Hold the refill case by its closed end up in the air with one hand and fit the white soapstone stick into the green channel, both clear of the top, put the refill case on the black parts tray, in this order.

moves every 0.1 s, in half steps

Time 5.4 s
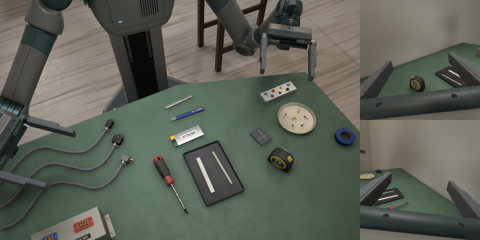C557 R425665335596507473473500404128e346722410 L570683405480507402402493519128e563750511

R501498503 L499498502
R499494502 L501494503
R499482502e501486498 L501484503e501486498
R499466502e501468498 L501468503e498470499
R499448502e501452498 L499450502e499452497
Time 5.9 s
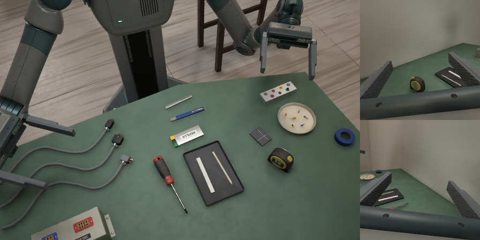C557 R425663334596507473473500404128e346720409 L570681405480507402402493519128e563748511

R500434504e500440496 L499434502e505440494
R500432504e500436496 L499430502e507438494
R501430503e500436496 L501430503e507436494
R499436502e502438496 L501436503e504438497
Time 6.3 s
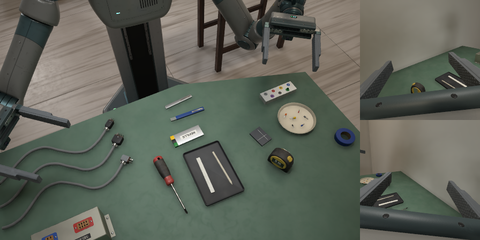C557 R425653335596507473473500404128e346711409 L570671405480507402402493519128e564739510

R499438502e503440499 L501440503e501440498
R499438502e503440499 L499438502e501442498
R501438503e501440498 L499438502e501440498
R501438503e503440499 L499438502e499442497
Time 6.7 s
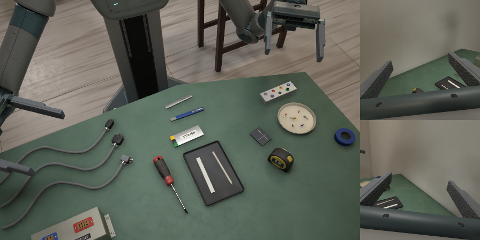C557 R425644335596507473473500404128e346701409 L570661405480507402402493519128e565729510

R501440503e503442499 L501440503e498442499
R499442502e502444501 L501442503e496444500
R499450502e503448504 L501450503e491446505
R499462502e504458506 L499462502e489458506
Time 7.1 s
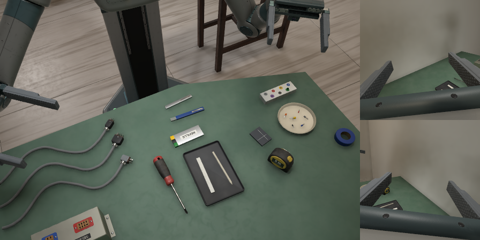C557 R425636335596507473473500404128e346692409 L570654405480507402402493519128e564720511

Le489474504
hold
hold
hold
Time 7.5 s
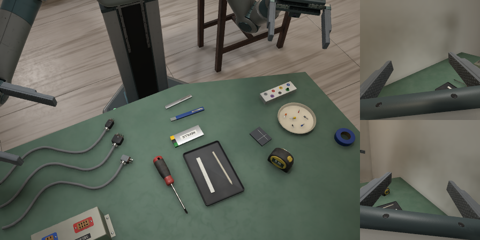C557 R425633334596507473473500404128e346689410 L570650405480507402402493519128e563717511

hold
R500496504 L500498504
hold
R505500504502502501500 L498498504501502498500
R515510505505504504500 L492500503504504497500
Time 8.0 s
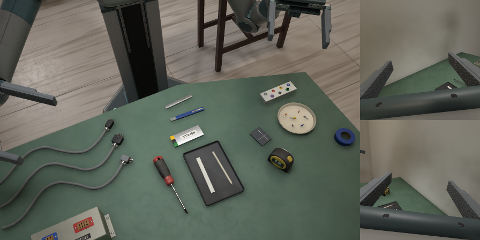C557 R425633335596507473473500404128e346689410 L570650405480507402402493519128e563717512

R532526508508508511500 L482506500508510493500
R553546514513514515500 L468512498515516487500
R573562519518520522500 L455516497519524483500
R587576521523524526500e509508500 L446520497524528478500
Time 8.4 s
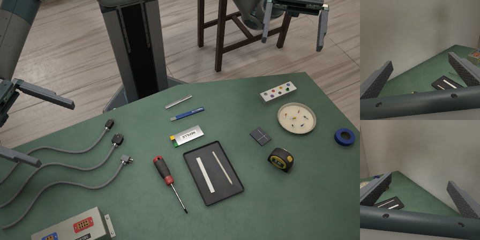C557 R431639336593515468467504406128e346690411 L566652404474514404403497526128e568714512

R595584524527526528500e523506489 L442522497526532477500
R599588524527528528500e539508478 L439524498527532475500
R598590526528528531460e554506470 L439524498529532476460
R598588526528528531460 L441526499530532474460
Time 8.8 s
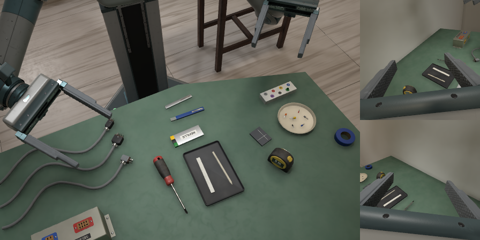C557 R449654339583537458450512414104e350691409 L555656403460534414410505544095e580705509

R596588527528528531460 L440524501530532474460
R596588527528528531460 L442524501528534473478
R595588529528528531460 L441524503527534475500
R596586530528528531480 L442524501527534475500
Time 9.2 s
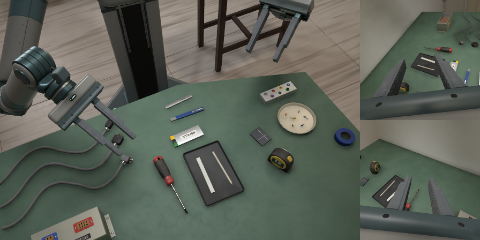C557 R462667343570554454438515423039e364692402 L547660403453550427419509558066e590694501

R596586530528530531500 L444524502529532476500
R596586532528530531500 L444522502529532476500
R596586532528528531500e613472456 L444520502527532475500
R593586533528528531500e594448445 L444520502527532475500e519432412
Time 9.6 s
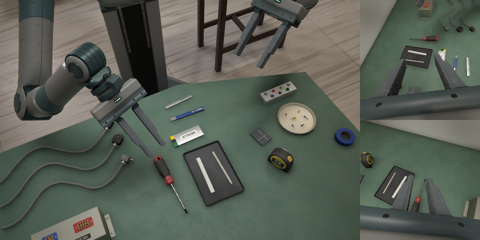C557 R477681347553571454424514436030e383692397 L539664403450566444431509572066e595685489

R591586532528528531500e583424437 L443520504528534473500e520424415
R590586534528528531500e589416438 L446522503528532473500e520418419
R590586534528528531500e597412444 L446528503528532473500e515418421
R592584534528528531500e609410452 L446540503527532475500e510424427
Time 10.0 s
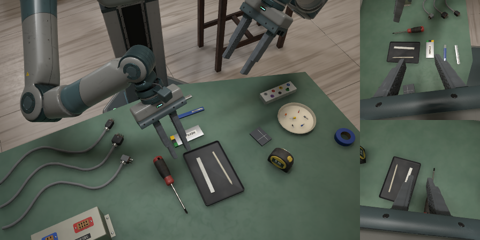C557 R494697352531586460413509452030e397680387 L529668403453581466448505585066e598673477

R588586533527528528500e614410460 L448554502525530479500e507434442
R579594528525526527500e612426478 L458570500518522484500e502462468
R567600522521522521500e598460498 L471572500511512490500
R544600514516514514500e569498513 L482562500504506495500
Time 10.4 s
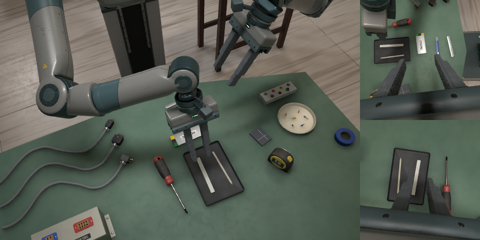C557 R507712356512594468406501465030e414668382 L523679403457588480459500591066e599665470

R525590507 L488544501
R510570502504502502500
R502548501
L496502500
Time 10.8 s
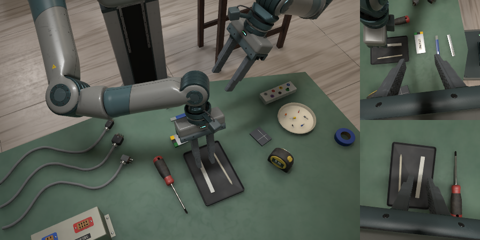C557 R509723356510595471406500467030e419671385 L522683403457588481459500591066e598668471

hold
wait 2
R497498501
hold
hold
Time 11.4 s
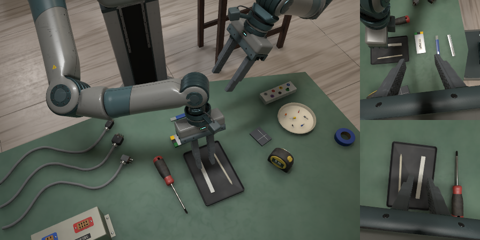C557 R509723356510595471406500467030e419672385 L523683402457588481459500591066e598668471

hold
R496496500 L495496502
R495496502
hold
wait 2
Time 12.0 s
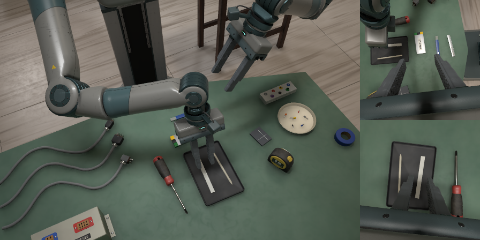C557 R509723356510595471406500467030e418672385 L522683403457588481459500591066e598668471

R499508497
R499522493
R501544487
R501560483
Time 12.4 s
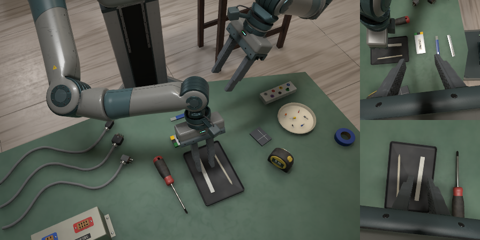C557 R509727355510595471406500467030e418673386 L522683403457588481459500591066e598668471

R502564486
R501558489
R499542493
R499530497
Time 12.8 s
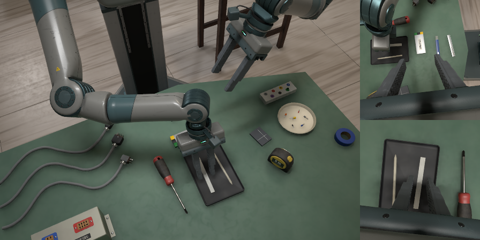C557 R510736353510595471406500467030e419676388 L522683402457588481459500591066e598668471

R498518499
hold
hold
R497498501500502500500
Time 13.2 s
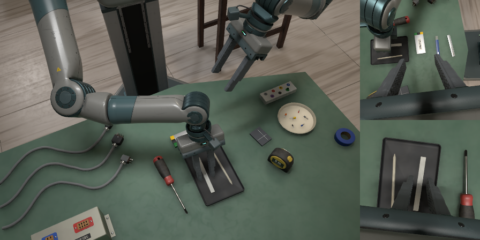C557 R510738353510595471406500467030e419677388 L522683403457588481459500591066e598668471

R497498501500502500470
hold
hold
hold
R497494501 L496500503
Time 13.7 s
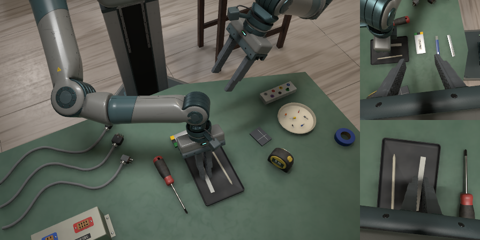C557 R510738353510595471405500468011e419677388 L522683403457588481459500591066e598668471

R497482501 L491510500
R497466501500498500500 L486526498
R494442499497490501500 L473554492
R487424499494482504500 L462580487
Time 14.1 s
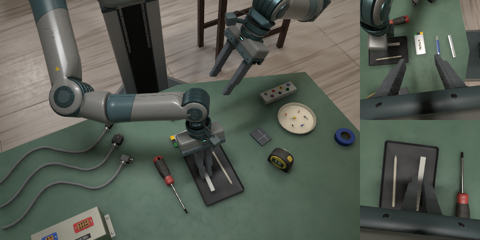C557 R509734353510595471406500467011e419675387 L521686402457588481459500591066e597670471

R479424497489470506500 L453604482
R474436494486464507500 L449616482
R469454494483458508500 L450624483
R471464495482456509500 L454624485
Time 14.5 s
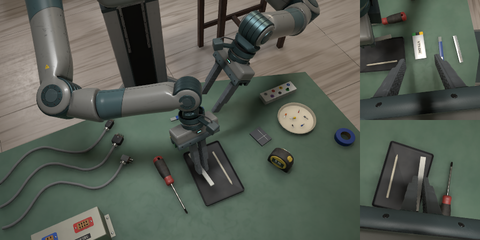C557 R506723352513593465414493449011e414670383 L513706399457588481459500591066e591679472

R470472497482454509500 L466616488
R471476495482454509500 L475600493
R471476495483454508500 L486576496
R469478494483454508500 L489552499
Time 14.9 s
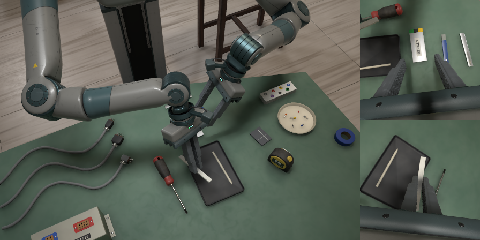C557 R502720351518590460430483430011e406666380 L509721397457588481459500591066e587687475

R470478497483456508500 L494528499
R470478497482456509500
R471476495482456509500
R470478497482454509500
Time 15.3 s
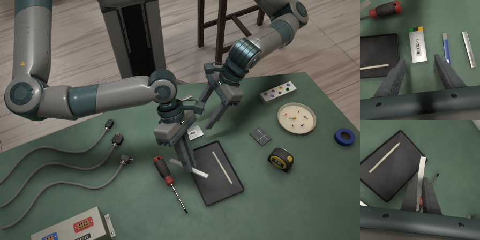C557 R497717350524587457450473418011e398663378 L509724397457588481459500591066e586689476

R470478497483454508500
R470478497483454508500
R472478498483454508500
R472478498481454509500
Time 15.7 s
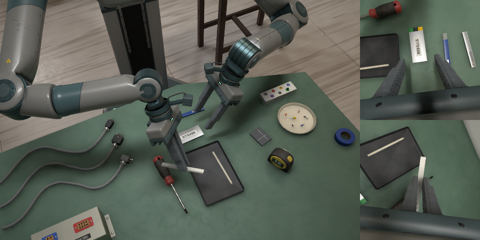C557 R493713349531584455472463411011e389659377 L509724397457588481459500591066e586689476

R472478498481454509500
R472478498481456509500
R474478499483456508500
R471478500483456508500
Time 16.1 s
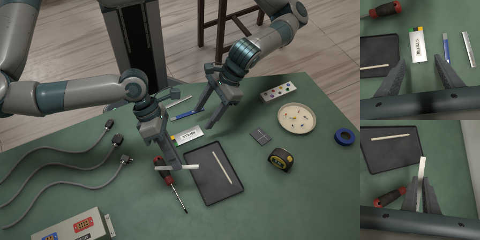C557 R489711349538581455496453412011e380655377 L509724397457588481459500591066e586689476

R472478498483454508500
R474478499483456508500
R476482500485460508500
R479484501486466507500
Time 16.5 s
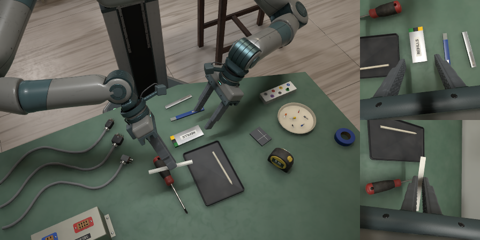C557 R485708348544579458518446418011e371650377 L509724397457588481459500591066e586689476

R484486501489474504500e471474502
R488490501492480503500
hold
L499500502
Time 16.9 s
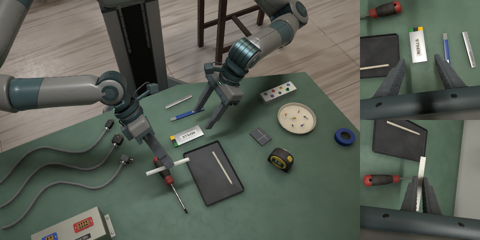C557 R484706348548578459527443423011e367647378 L509724397457588481459500591066e586689476

hold
R496498503
hold
hold
R499498502
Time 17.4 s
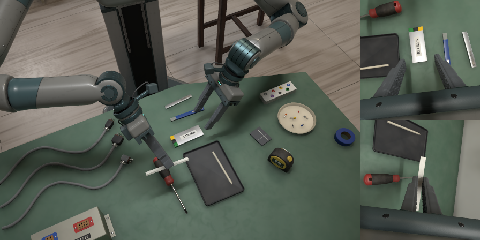C557 R483706348548578459527443423011e367646378 L509724397457588481459500591066e586689476

hold
hold
R503498504 L501498503
hold
R501498503
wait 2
L496508498
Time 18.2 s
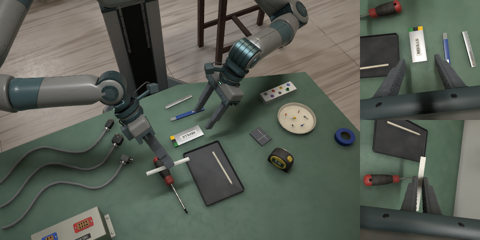C557 R484706348548578459527443423011e367646378 L509724397457588481459500591066e586689476

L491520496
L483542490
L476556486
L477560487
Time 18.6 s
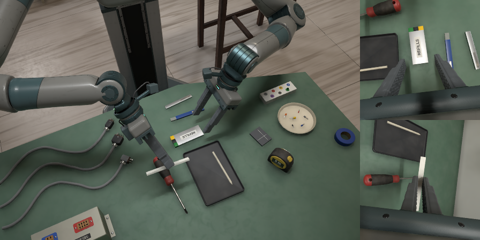C557 R484706348548578459527443423011e367646378 L507729396457588481459500591066e584691476

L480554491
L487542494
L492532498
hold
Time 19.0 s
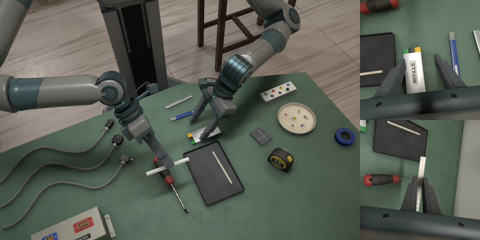C557 R484706348548578459527443423011e367646378 L505736394457588481459500591066e581694476

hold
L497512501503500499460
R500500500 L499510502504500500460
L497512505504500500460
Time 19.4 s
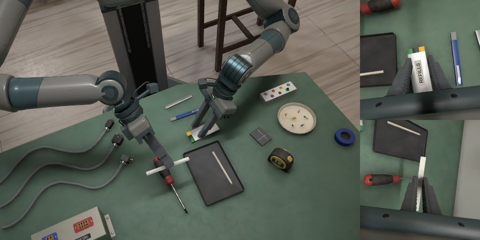C557 R484706349548578459527443423011e367646378 L505737394457588480459501591028e581694475

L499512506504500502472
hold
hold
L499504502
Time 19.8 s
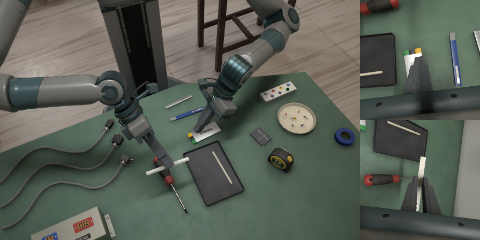C557 R484706349548578459527443423011e367646378 L504737394457588480459500591000e581694476

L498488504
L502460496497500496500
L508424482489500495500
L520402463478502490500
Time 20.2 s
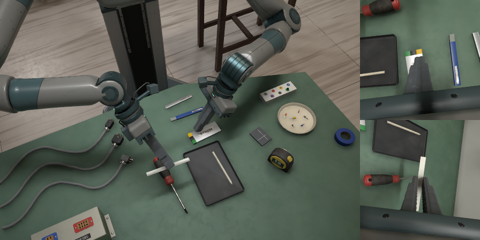C557 R484706348548578459527443423011e367646378 L504734394457588480459500591000e582693474

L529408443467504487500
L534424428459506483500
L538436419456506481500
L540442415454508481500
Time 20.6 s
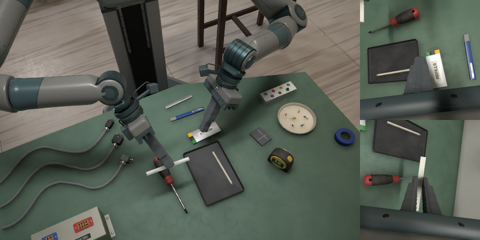C557 R484706348548578459527443423011e367646378 L510720383464586464462522590000e584688471

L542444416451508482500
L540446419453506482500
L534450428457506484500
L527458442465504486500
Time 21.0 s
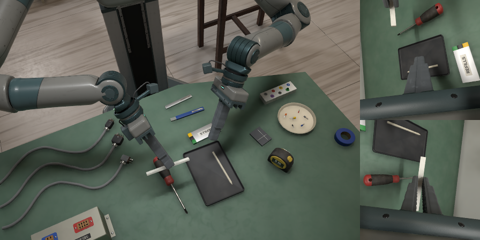C557 R484706348548578459527443423011e367646378 L515713372469579447468544584000e586686471

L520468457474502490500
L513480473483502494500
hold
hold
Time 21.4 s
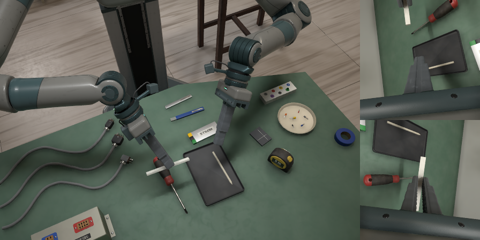C557 R484706348548578459527443423011e367646378 L518708365472573437472556578000e587685471

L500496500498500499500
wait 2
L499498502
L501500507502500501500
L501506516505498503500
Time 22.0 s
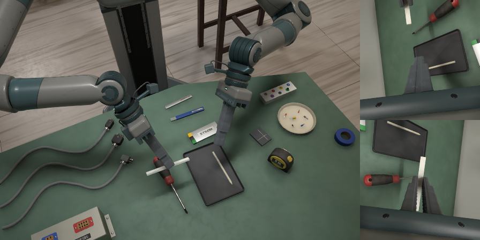C557 R484706348548578459527443423011e367646378 L518708364472572437473557577000e587685471

L503514532513496506500e502504510
L507522552522494510500e506504516
L510530569531494514540
L510536582536494517540
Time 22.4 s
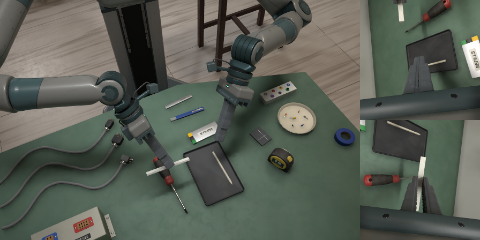C557 R484706348548578459527443423011e367646378 L519711370470577443468549581013e588686474

L511540589540494519540
L511542594542492518526
L511540594542492518500
L511540594542492518500
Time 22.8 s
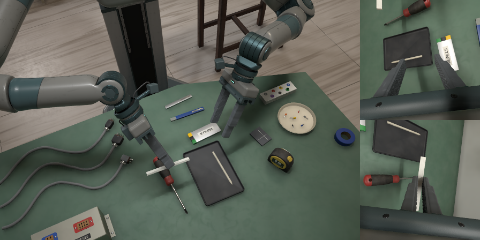C557 R484706348548578459527443423011e367646378 L521717384465584459461527588066e591685479

L510536587538492518500
L508532577534494516500
L506524562527496513500
L503516546520498509500
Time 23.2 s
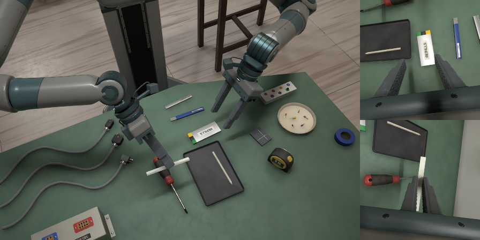C557 R484706348548578459527443423011e367646378 L523723396458587474456506590066e594684485

L502510529513498506500
hold
hold
hold
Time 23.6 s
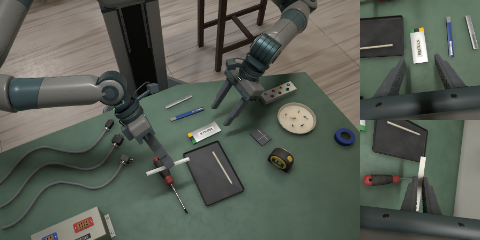C557 R484706348548578459527443423011e367646378 L523724400456587478456500590066e595684486

hold
L496508500501500498496
L488520497
L480540491
L475556488
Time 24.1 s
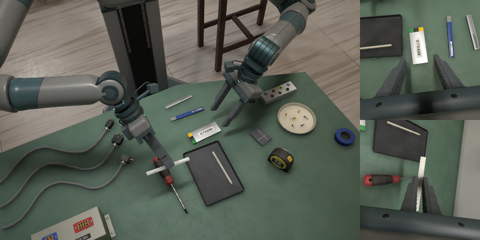C557 R484706348548578459527443423011e367646378 L522727399456587479456500590062e593685485

L476560489
L479556492
L487542494
L493530497
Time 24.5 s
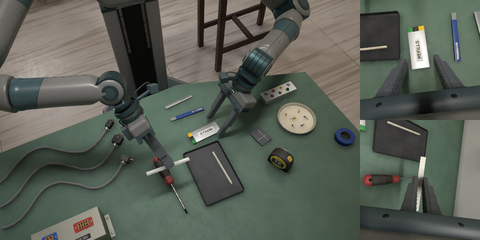C557 R484706348548578459527443423011e367646378 L519736397456587479456500590062e590690485

L496518500
hold
L497502501
hold
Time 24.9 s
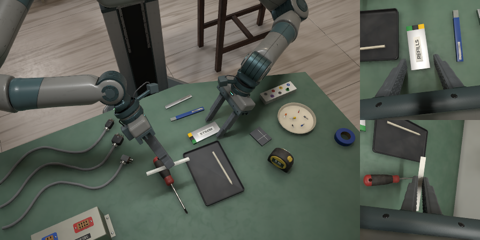C557 R484706348548578459527443423011e367646378 L519738397457588479456500590062e589691485

L497498501500500500460
L499498502500500500460
L499498502500500500460
L499498502500500500490
L499496502500500500490
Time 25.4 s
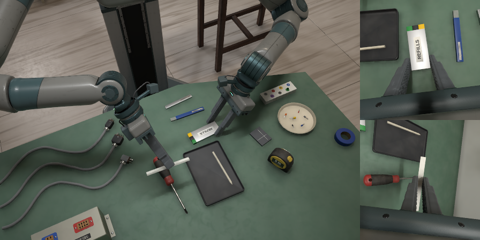C557 R484706348548578459527443423011e367646378 L518738397456587479456500590043e589691485

L499482502501500498490
L498462499499500497500
L498432486493502497500
L498408471485504495500
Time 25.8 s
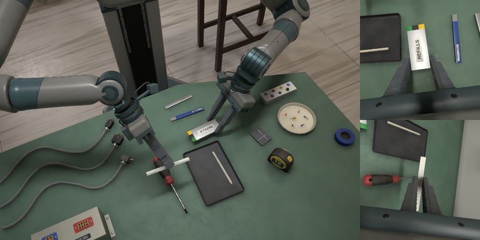C557 R484706348548578459527443423011e367646378 L518733396458588478456502590043e590689484

L499404446472506489500
L499414427463508485500
L497430412458508482500
L498440406454510481500
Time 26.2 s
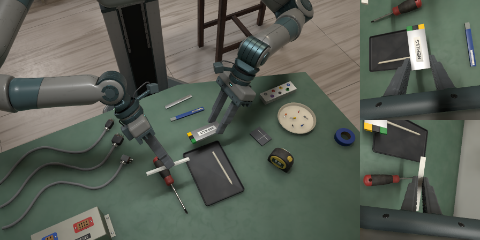C557 R484706348548578459527443423011e367646378 L518721387462586466460518590043e590686478

L498444406451510482500
L497444408451510482500
L497448417455508483500
L496454428461508484500
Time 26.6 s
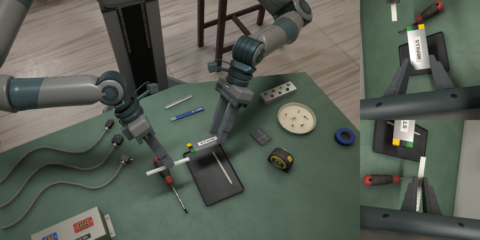C557 R484706348548578459527443423011e367646378 L518713372468578447467544584043e588685473

L497464446470506488500
L496474461479504492500
L499482479486502496500
L500490491
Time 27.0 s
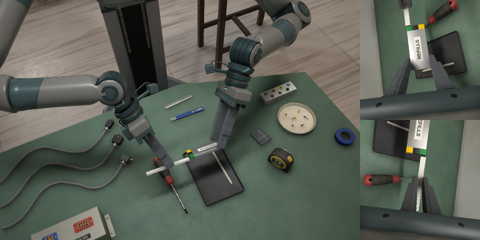C557 R484706348548578459527443423011e367646378 L518708364470572437473557578043e587686471

hold
hold
hold
R500496504499500502500
R501496507498502504500
